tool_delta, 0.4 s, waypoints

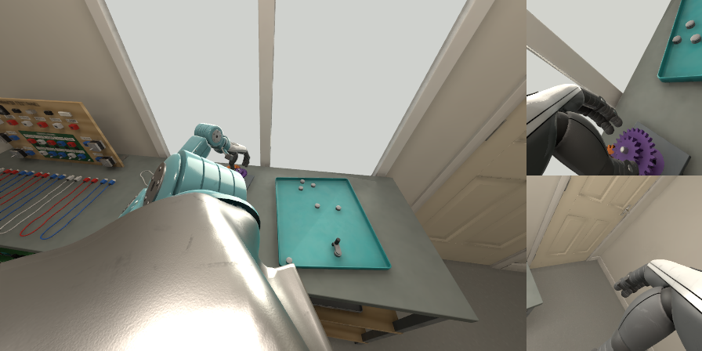R 408 72 -62, 0 100 0, 95 0 32, 96, tips 15 -12 123, 21 106 124, 4 106 125. L -100 472 584, -1 100 0, -61 0 -79, 47, tips 15 -16 124, 24 -78 125, 7 -78 125. Base. Head 71 42. Camera 577, 0 66 75, 100 0 0

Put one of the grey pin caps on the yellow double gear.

R500500500 L576455502500500515488t501494500i500506500m500506500 B500500500
